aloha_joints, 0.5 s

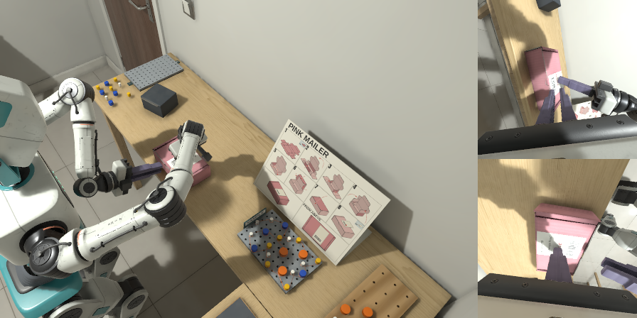R joints 108 22 -112 73 -51 63 -49, 554 -31 82, 1 42 -91, -100 2 0, 0. L joints 113 -9 -116 125 -136 102 47, 441 -36 108, 93 -2 -38, 37 -3 93, 13. Torso joints 300. Base. Camera 187 -803 1125, 39 47 -79, 77 -64 0
[1.969, -0.161, -2.028, 2.175, -2.382, 1.784, 0.823, 0.10, 1.881, 0.389, -1.957, 1.279, -0.890, 1.100, -0.849, 0.00, 0.300, 0.000, 0.000, 0.000]

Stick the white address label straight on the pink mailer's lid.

[1.968, -0.161, -2.027, 2.173, -2.381, 1.782, 0.821, 0.10, 1.869, 0.396, -1.959, 1.293, -0.898, 1.087, -0.847, 0.00, 0.300, 0.000, 0.000, 0.000]
